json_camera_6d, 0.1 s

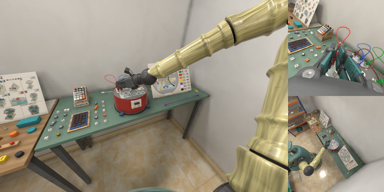R -156 -78 633, -78 8 62, 51 -48 71, 10. Base. Head -18 34. Camera 496, 0 -83 -56
{"arm": {"position": [-0.156, -0.078, 0.633], "rotation": [-0.352, -0.876, -0.331, 0.513, -0.476, 0.714], "gripper": 0.010}, "base": [0.000, 0.000, 0.000], "head": [-0.313, 0.593]}

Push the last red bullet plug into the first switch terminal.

{"arm": {"position": [-0.157, -0.077, 0.634], "rotation": [-0.355, -0.874, -0.332, 0.511, -0.479, 0.714], "gripper": 0.008}, "base": [0.000, 0.000, 0.000], "head": [-0.313, 0.593]}
